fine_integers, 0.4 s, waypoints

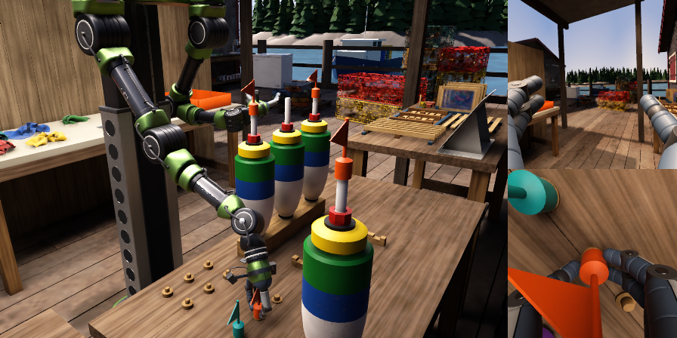R 671 -228 27, 0 0 -100, -87 49 0, 24, tips 0 -21 146, 12 20 147, -12 21 146. L 176 440 470, -39 84 38, 88 46 -12, 108, tips 0 63 145, 12 -62 147, -12 -62 146. Base. Camera 1193 -889 726, -59 73 -34, 78 63 -1
67056,-22811,2676,-15893,27088,60,2400,0,-2060,14584,1151,1989,14722,-1152,2111,14647,17619,44041,47026,-7255,-9872,-8807,10775,0,6322,14517,1152,-6165,14653,-1151,-6162,14640,0,0,0

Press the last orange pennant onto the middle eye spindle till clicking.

67121,-22845,2695,-15891,27083,52,653,0,-1110,14284,1152,1126,14480,-1151,1469,14523,17612,44129,47003,-7246,-9872,-8810,10936,0,6389,14512,1151,-6190,14643,-1151,-6243,14634,-37,43,1
